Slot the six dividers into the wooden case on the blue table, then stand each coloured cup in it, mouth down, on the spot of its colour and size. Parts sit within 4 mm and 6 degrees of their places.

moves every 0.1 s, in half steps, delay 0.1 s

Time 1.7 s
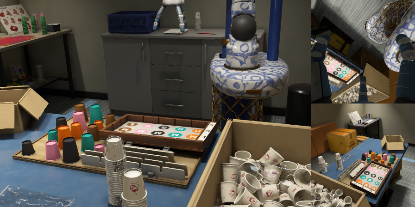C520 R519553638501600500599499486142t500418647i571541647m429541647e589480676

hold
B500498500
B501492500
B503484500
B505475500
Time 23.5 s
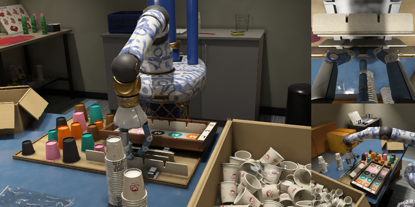C520 R480617478502600504563502422020t500482647i515509647m484509647e499534552

R500514500
R500508500
hold
hold
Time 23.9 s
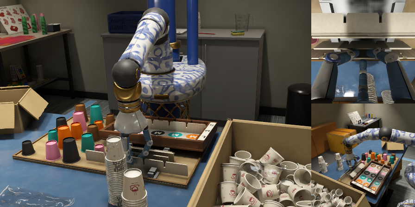C520 R480620478502600504563502422020t500482647i515509647m484509647e499535551

hold
Rt500506500i495497500m505497500
hold
Rt500506500m505497500
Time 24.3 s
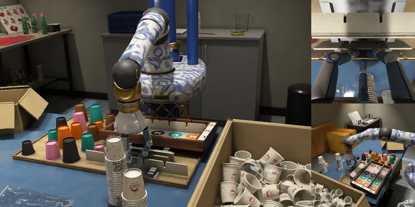C520 R480620478502600504563502422016t500484647i514508647m486508647e499535551

Rt500506500i495497500m505497500
Rt500506500i495497500m505497500
Rt500506499i495497499m505497499
Rt500500499i494497499m501499499
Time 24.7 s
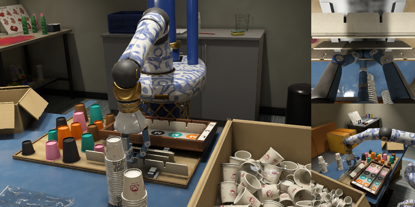C520 R480620478502600504563502422005t500491648i509505647m490506648e499535551

Rt500504497i495498497m506496496
Rt500508496i492496495m510494494
Rt500511495i489494492m514492492
R500494500
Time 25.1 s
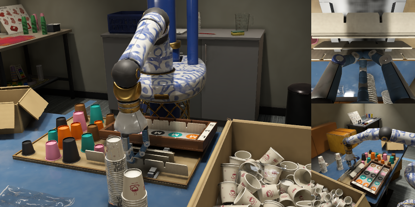C520 R480620478502600504563502422002t500492646i507503646m490506647e499535551

R500482500
R501462504
R502442511497500500500i490495494
R512438536494500503500
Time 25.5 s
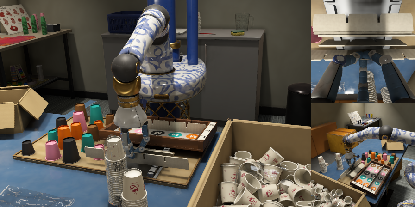C520 R480615479502600504563502422001t500493646i506503646m491506647e499533552

R523446569490500504500e556380557
R534462597487500504500e563372576
R536476612487500504500e554382587
R536490614489500505500
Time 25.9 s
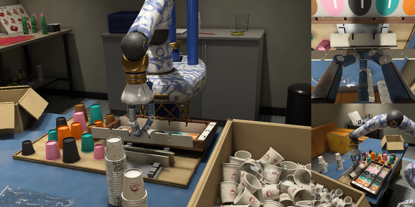C520 R485605494500600495563496422001t500493646i506503646m491506647e509510563

R536496614489500505500
R535500607489500505500
R532504599490500504500
R526510577494500503500
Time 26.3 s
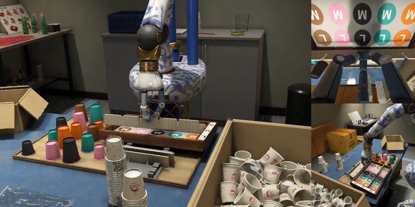C520 R492605517496599485563491423001t500493646i506503646m491506647e515491582

R517512550
R508512523
R503506509
hold
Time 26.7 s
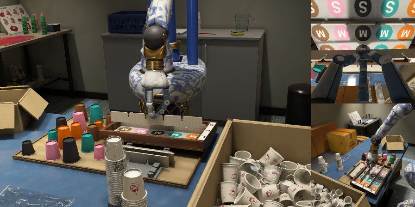C520 R495607526495598483563490423001t500493646i506503646m491506647e515486589

hold
hold
R500504500499502501500
R499508501494504503500
R499512501494504503500
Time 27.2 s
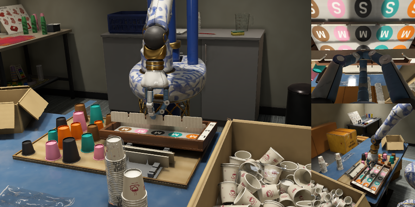C520 R495607526495598483563490423001t500493646i506503646m491506647e515486589

R499510501497504503500
R499506499499502501500
R500502500
hold
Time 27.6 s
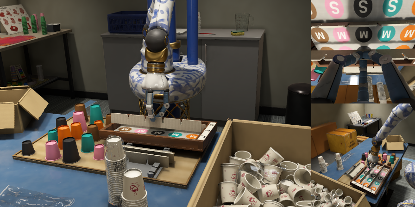C520 R495609526493598481561489422001t500493646i506503646m491506647e516487589

hold
hold
R500500500
R500502500
R500506500
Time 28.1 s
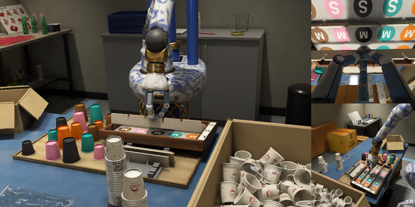C520 R495610526493598481561489422001t500493646i506503646m491506647e516487589

R500508500
R499510499
R500510497
R501510499
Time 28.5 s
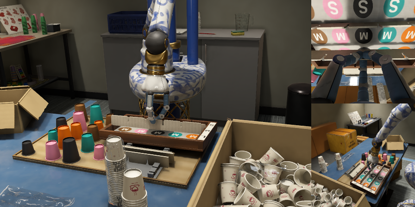C520 R495611526493598481561489422001t500493646i506503646m491506647e516487587

R501510499
R500512500
R499512499
R499510499
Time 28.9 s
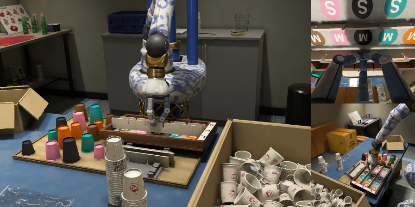C520 R495614526493598481561489422001t500493646i506503646m491506647e516488586

R499510499
R500510500
R500510500
hold
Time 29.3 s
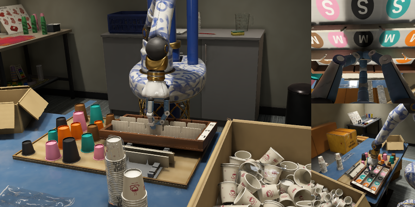C520 R495616526493598481561489422001t500493646i506503646m491506647e515490584

R500502500m512491493
hold
hold
R500500500503500497500
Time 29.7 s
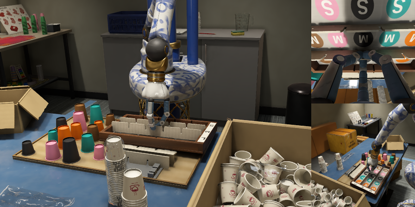C520 R495617525493598481561489422001t500493646i506503646m491506647e515490583

R499500496510500496500e506510489
R499502496513500496500
R500504497
R497504500
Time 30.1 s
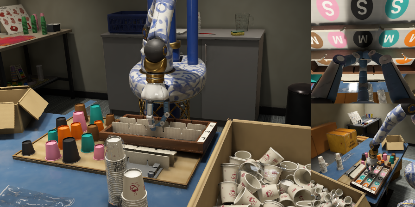C520 R495617525495599487561493421001t500493646i506503646m491505647e516492581

hold
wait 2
Rt500504498i495497497m506496497
Rt500500499i499500500m501500500
Rt500499500i501501500m499500500
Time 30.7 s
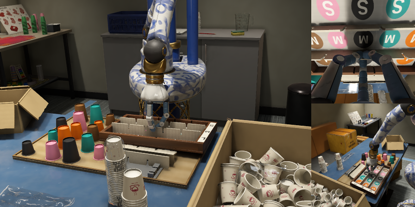C520 R495618525495599487561492421001t500493646i506503646m491506647e516492581

Rt500499500i501501500m499501500
Rt500498500i502501499m498501499
Rt500497500i502502500m498501499
Rt500494500i504503500m497502499
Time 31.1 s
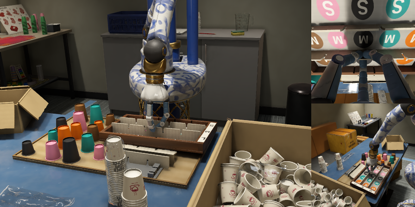C520 R495617525495599487561492421005t500491647i508504646m489507648e516492581

Rt500496500m498501500
Rm499500500
Rm501499500
hold
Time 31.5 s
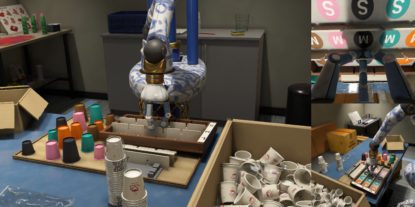C520 R495618525495599487561492421013t500486647i512507646m487508647e516492581

hold
R501488501t500496500i504503500m497502499
R500476497m497502500
R492466474501500499500
R481464444506500497500
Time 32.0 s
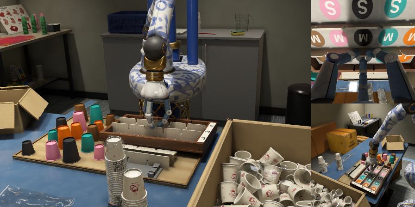C520 R495614524495599487561492421019t500483647i515509646m485509646e516491582

R470474416510498496500
R468486399513498496500
R465496390513498496500e478578421
R465504390511498495500e471592420
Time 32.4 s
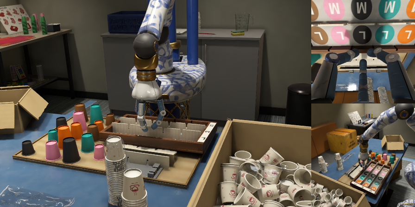C520 R489609506498600495562497421020t500482647i516509646m485509647e514498574

R468514401511498495500
R473522418509498495500
R483526447
R492524474
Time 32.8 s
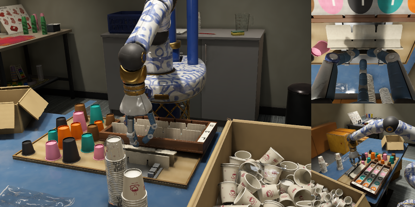C520 R483613488501600504563502422020t500482647i516509646m485509647e506518558

R499514490
R500506497500500500500
R500500500500500500500
hold
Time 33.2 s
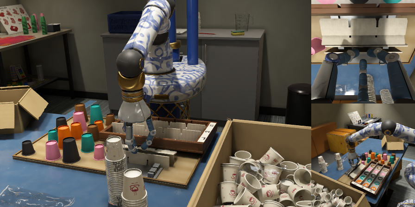C520 R482615486501600504563502422020t500482647i516509646m485509647e504523556

R500500500
R500506500
R500512500
R500512500
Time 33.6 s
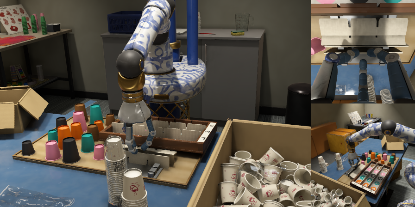C520 R482616486501600503563501422020t500482647i516509646m485509647e504523556

R500510500
R500506500
R499504499
R499502496
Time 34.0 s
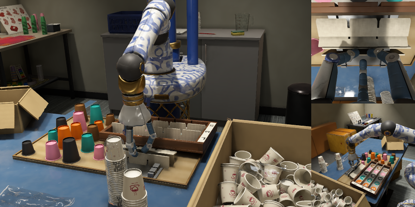C520 R482618486501600503563501422020t500482647i516509646m485509647e504524555

R497500494
R497500494
R497500494
hold
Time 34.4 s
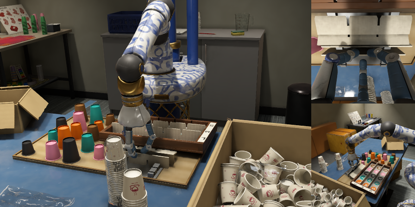C520 R482618484501600503563501422020t500482647i516509646m485509647e504526555

hold
hold
R500502503
R501504504
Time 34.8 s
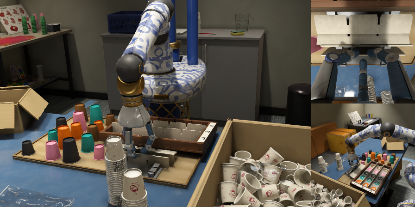C520 R482619484501600503563501422020t500482647i516509646m485509647e503526555

R501506504
R500508503
R500508500
R499506499
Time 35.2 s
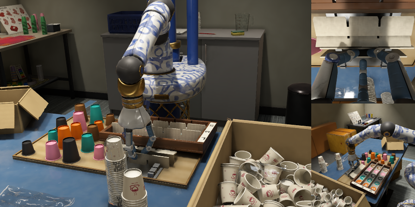C520 R482620485501600503563501422020t500482647i516509646m485509647e504526555

R499504499
hold
hold
hold
Rt500505500i496498500m505497500
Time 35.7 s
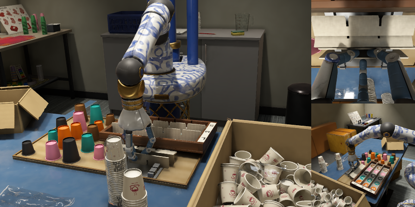C520 R482621485501600503563501422020t500482647i516509646m485509647e503527554

hold
Rt500505500
Rt500505500i496497500m505497499
Rt500505500m505497500
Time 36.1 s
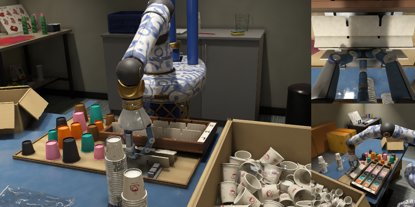C520 R482621485501600503563501422011t500487647i513508646m489506647e503527554

Rt500501500i496497500
Rt500499500i496498500m500500499
Rt500499499i495498500m500500499
Ri495498500
Ri494497499
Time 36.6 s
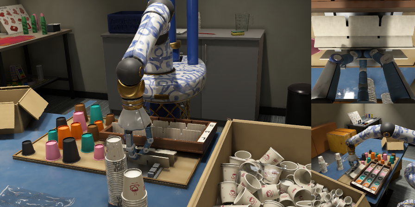C520 R482621485501600503563501422007t500487647i509505647m490506647e503527554

Rt500504499i495498497m505497498
Rt500507497i491496494m509495495
Rt500510496i488495492m512493493
Rt500506497i491496494m510494494
R500492500t500504498i493498496m508495495
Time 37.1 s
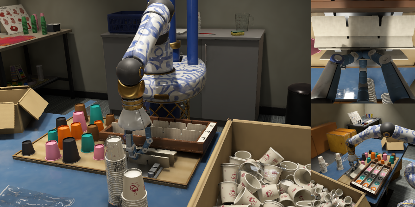C520 R482621485501600503563501422002t500491646i507502646m491505646e503527554

R500482500
R500466506500502500500
R500448511500508500500i493499497
R498442521499518501500
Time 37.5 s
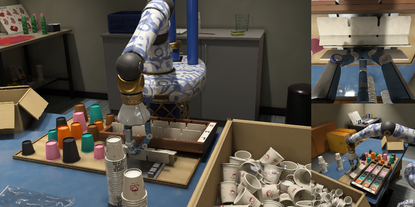C520 R482616485501600503562501421002t500490646i507502646m491505646e504524555

R498452532499528501500
R497468541499536501500
R496476542499538501500t500505498i492499496m510495495e526458528
R496484542499538501500t500504498i493499497m509496495
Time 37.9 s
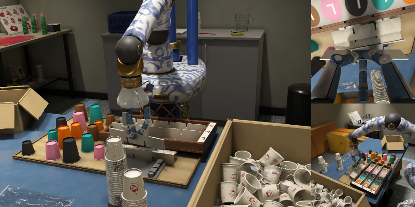C520 R481607492501600501543500410002t500490646i507502646m491505646e506513561

R497488544499538501500
R496490545497538500500m509495495
R496490545499538501500
R496492545499538501500
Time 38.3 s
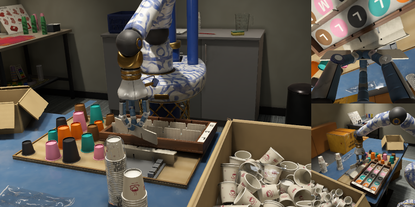C520 R480605502501600498517498401002t500491646i507503646m491505646e511506567

R496494545497538503500
R496496545497538503500
R497496544499538501500
R496494545499538501500
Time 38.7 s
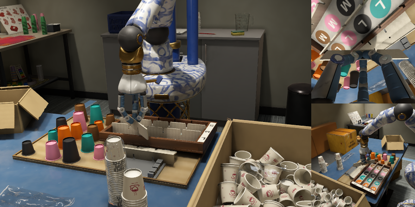C520 R480604511498600496489496401002t500491646i507502646m491505646e514499573

R496494545499538501500i493500497e520482525
R496496545499538501500e522484523
R497498544499538501500
R496496545499538501500
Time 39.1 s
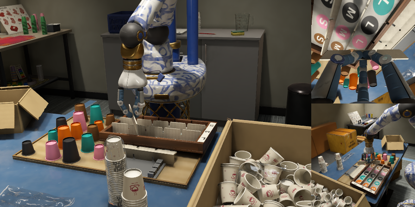C520 R479603521497600496462495408002t500491646i507503646m491505646e518495578

R494496547499538501500
R496500545497538503500
R497502544497538503500
R497506547499536501500
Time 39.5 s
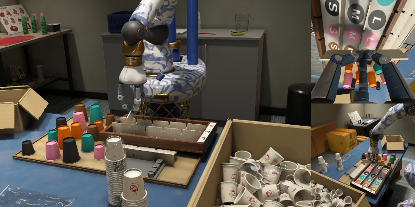C520 R478603530494600495438492422002t500491646i507503646m491505646e521491584

R494510549499532501500
R496516542499524501500
R499522528500514500500
R500518514
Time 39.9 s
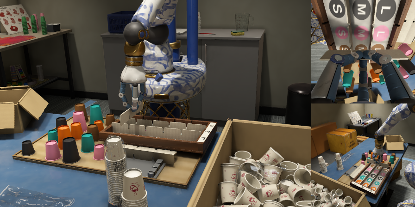C520 R477605539492600494423490437002t500491646i507503646m491505646e522489588

R498510504
R499502501500500500500
hold
hold
R500504500500502500500
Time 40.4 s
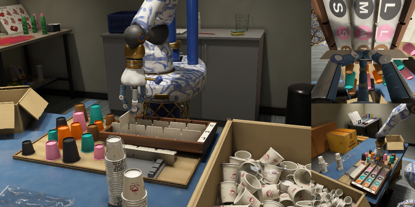C520 R477607540492600495423491437002t500491646i507503646m491505646e522489587

R500508500499502501500
R499514499e507510490
R500518500
R500516500500502500500
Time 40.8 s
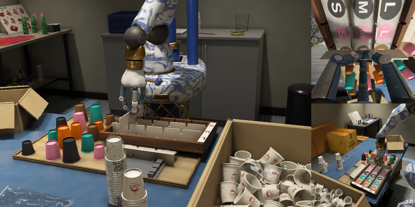C520 R477610540492599495422490438002t500491646i507503646m491505646e523491585

R500512500i493501497m510495494
hold
hold
Ri493497496m508495496
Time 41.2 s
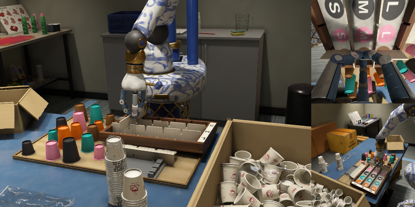C520 R477612540492599495421490439002t500491646i507503646m491506646e523492584

hold
hold
R499500499499498499500
R499500499499496499500
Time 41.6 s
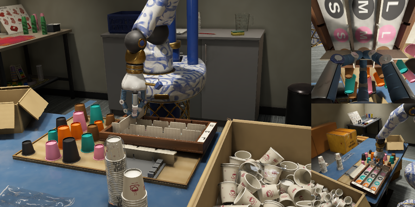C520 R477612540492599495421490439002t500491646i507502646m491505647e523492584

hold
R501500501
hold
R500500500
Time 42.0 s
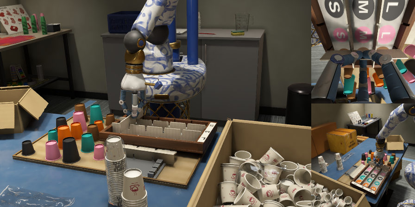C520 R477612540492600494422490438002t500491646i507502646m491505647e522491584

hold
R500500500500502500500
R500502500500504500500
R500504500
